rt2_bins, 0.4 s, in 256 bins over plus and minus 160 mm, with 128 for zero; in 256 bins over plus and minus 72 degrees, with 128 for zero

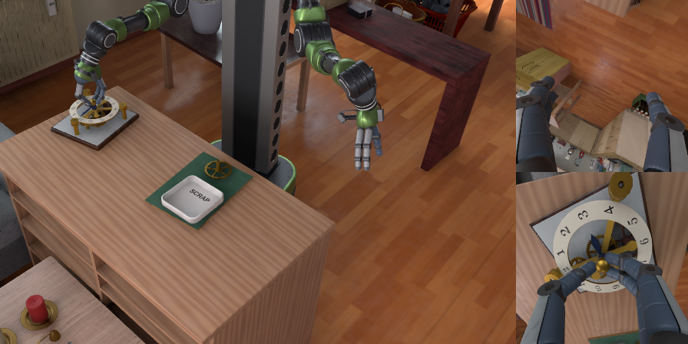R 537 -288 900, 0 0 -100, -95 32 0, 12, tips 0 -16 144, 12 13 146, -12 13 146. L 532 686 1057, 33 34 -88, -94 6 -33, 126, tips 0 75 145, 12 -74 147, -12 -74 147. Base. Camera 1766 920 2073, -68 -31 -67, -46 89 4

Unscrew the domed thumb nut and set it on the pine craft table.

0 128 127 128 128 128 65 214 128 122 129 128 134 129 128 134 129 128 128 128 128 128 128 0 128 128 128 128 128 128 128 128 128 128 128 128
